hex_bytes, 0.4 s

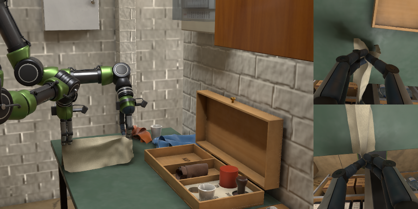R -336 472 1449, 0 100 0, 36 0 -93, 0, tips 0 -8 145, 12 3 146, -12 2 147. L -115 473 1533, 0 100 0, 35 0 -94, 0, tips 0 8 145, 12 -3 147, -12 -3 147. Base. Camera 586, 0 23 97, 100 0 0

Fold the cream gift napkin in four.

7307196CF800800800FFF80080080080080080080080080072070D6CC800800800FFF800800800800800800800800800800800800
